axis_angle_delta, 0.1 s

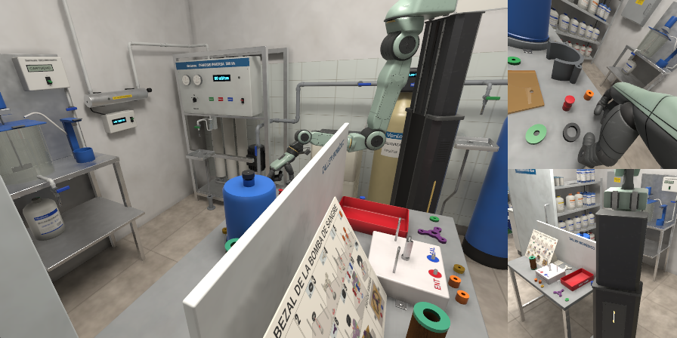R 594 97 20, -3 15 -99, 98 18 0, 26, tips 22 25 128, 22 88 130, 8 52 90, -13 48 80. Base. Camera 670 1204 576, 4 -92 -38, -100 -3 -5

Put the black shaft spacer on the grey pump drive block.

position: -2.0 1.8 -0.3; rotation: 0.82 0.55 0.15 0.1; gripper: 2.6; thumb: 0.0 0.0 0.0; index: 0.0 0.0 0.0; middle: 0.0 0.0 -0.1; ring: 0.0 0.0 -0.1
base: 0.0 0.0 0.0
